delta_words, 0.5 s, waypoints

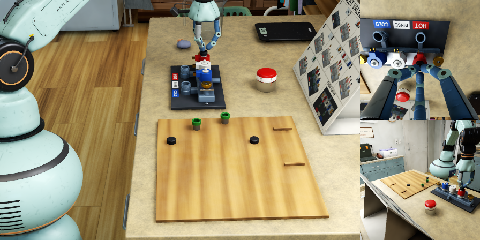R 63 718 1707, 0 100 1, 46 -1 89, 5, tips 0 -9 147, 8 5 147, -11 7 147. Base. Camera 1697, -1 50 87, 100 2 0

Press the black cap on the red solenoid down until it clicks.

R down 9 close 5t500505500i494496499m506496500 B500500500
